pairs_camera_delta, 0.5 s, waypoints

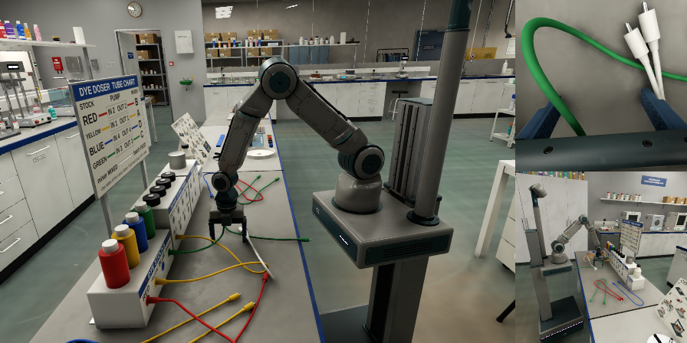R -100 234 1049, 2 94 35, 100 -2 0, 96. Base. Camera 599, -3 -94 -35

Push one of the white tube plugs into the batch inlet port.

position x=+46 y=+1 z=-25 rotation rx=+0.0 ry=+0.0 rz=-0.2 grip=+4 | base forward=+0 left=+0 turn_left=+0.0
